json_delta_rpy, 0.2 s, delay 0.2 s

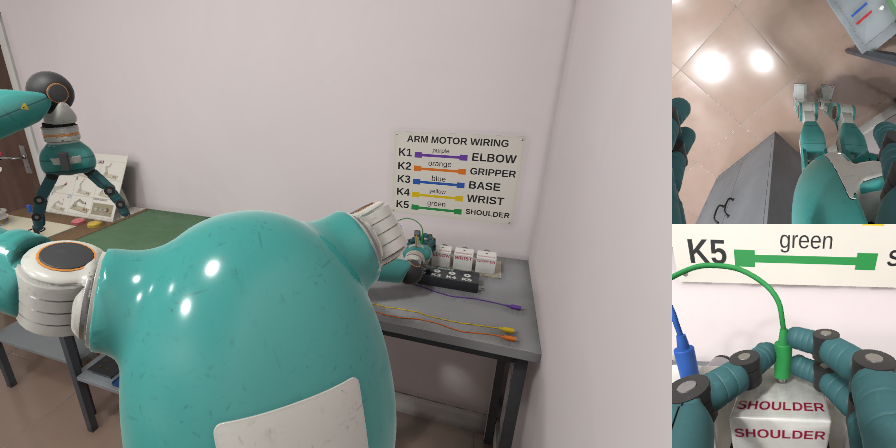R 480 -687 904, 71 -70 3, -70 -71 8, 6, tips 0 -13 145, 12 9 146, -12 10 146. L 365 245 1179, 0 0 -100, 0 -100 0, 126, tips 0 75 145, 12 -74 147, -12 -74 147. Base. Camera -541 104 1453, 85 -39 -36, -42 -91 -1

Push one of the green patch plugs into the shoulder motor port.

{"right": {"position": {"x": 0.6, "y": -0.4, "z": -3.9}, "grip": 0.00}}
